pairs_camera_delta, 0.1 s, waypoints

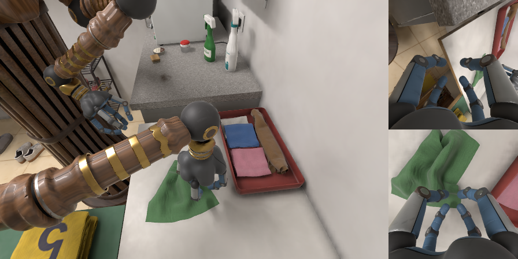R 25 171 575, 5 67 74, 95 20 -24, 36, tips 0 -28 179, 27 0 179, 0 27 179, -28 0 179. L -302 -22 767, 69 60 40, 66 -75 -1, 53, tips 0 36 179, 36 0 179, 0 -37 179, -36 0 179. Base. Camera 1419, -5 -68 -74

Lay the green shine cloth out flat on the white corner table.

R: position x=+6 y=+24 z=-4 rotation rx=+0.0 ry=-0.1 rz=-0.3 grip=-1 thumb thumb_x=+0 thumb_y=+0 thumb_z=+0 index index_x=+0 index_y=+0 index_z=+0 middle middle_x=+0 middle_y=+0 middle_z=+0 ring ring_x=+0 ring_y=+0 ring_z=+0 | L: position x=+0 y=+0 z=+0 rotation rx=-0.2 ry=-0.1 rz=-0.2 grip=-1 thumb thumb_x=+0 thumb_y=+0 thumb_z=+0 index index_x=+0 index_y=+0 index_z=+0 middle middle_x=+0 middle_y=+0 middle_z=+0 ring ring_x=+0 ring_y=+0 ring_z=+0 | base forward=+0 left=+0 turn_left=+0.0
